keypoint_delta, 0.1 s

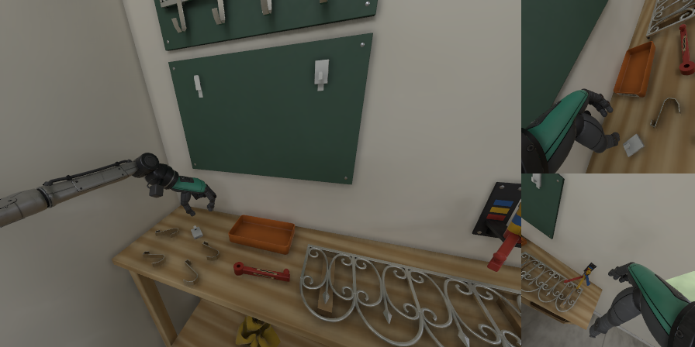R 441 -96 96, 0 100 0, 35 0 94, 96, tips 15 -12 123, 21 106 124, 4 106 125, -13 107 122, -28 104 102. L -222 362 541, 0 99 15, -90 6 -44, 40, tips 15 -19 124, 24 -75 125, 6 -74 125, -10 -40 66, -22 -39 60. Base. Head 21 14. Camera 467, -3 41 91, 100 7 0

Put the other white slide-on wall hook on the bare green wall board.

R500500500 L472525516501500467505504479t500500500i501500500m500500500r500500500l500500500 B500500500 E500500
